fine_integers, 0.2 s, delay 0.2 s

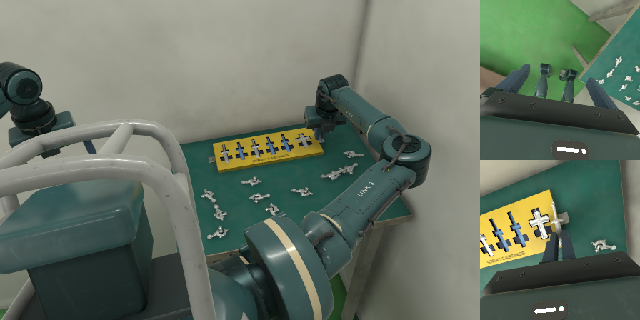R 476 -610 53, 26 -10 -96, -35 -94 0, 9. L 457 57 262, 0 0 -100, 0 -100 0, 110. Base. Camera -193 -57 773, 67 -28 -69, -45 -89 -7
47562,-61019,5256,30130,-5502,4294,855,45686,5743,26151,31415,27,-10,11000,0,0,0

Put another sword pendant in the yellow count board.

51093,-53348,4222,30429,-4470,4273,0,45673,5732,26183,31411,16,2,11000,-1,7,-1
